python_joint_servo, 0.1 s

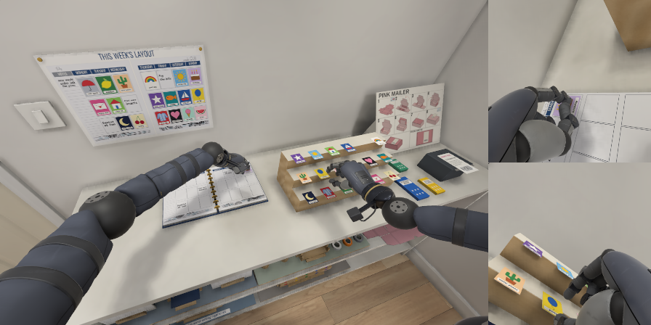R joints 38 89 -71 119 -47 -30 128, 528 -369 143, 66 10 -75, 74 11 67, 9, tips 15 29 124, 15 64 126, 7 43 74, -10 40 66, -21 39 59. L joints 70 2 -82 48 67 -42 5, 682 -72 33, 3 -3 -100, -74 67 -4, 0, tips 33 -78 95, 29 -110 122, 6 -41 64, -10 -37 59, -22 -38 54. Torso joints 667. Base. Head -9 42. Camera 133 -13 606, 73 -11 -67, -15 -99 0
right.servo_j([0.658, 1.545, -1.237, 2.080, -0.820, -0.528, 2.225])
right.gripper.move(0.009)
right.move_thumb(0.015, 0.029, 0.124)
right.move_index(0.015, 0.064, 0.126)
right.move_middle(0.007, 0.043, 0.074)
right.move_ring(-0.010, 0.040, 0.066)
right.move_little(-0.021, 0.039, 0.059)
left.servo_j([1.218, 0.042, -1.435, 0.834, 1.174, -0.741, 0.088])
left.gripper.move(0.000)
left.move_thumb(0.033, -0.078, 0.095)
left.move_index(0.029, -0.110, 0.122)
left.move_middle(0.006, -0.041, 0.064)
left.move_ring(-0.010, -0.037, 0.059)
left.move_little(-0.022, -0.038, 0.054)
torso.move(0.667)
base.move(0.000, 0.000, 0.000)
head.move(-0.155, 0.735)

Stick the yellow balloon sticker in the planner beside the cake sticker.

right.servo_j([0.646, 1.509, -1.241, 2.040, -0.887, -0.534, 2.266])
right.move_middle(0.007, 0.043, 0.073)
right.move_little(-0.021, 0.039, 0.058)
left.servo_j([1.222, 0.045, -1.432, 0.837, 1.177, -0.746, 0.086])
left.move_thumb(0.032, -0.078, 0.095)
left.move_little(-0.022, -0.038, 0.055)
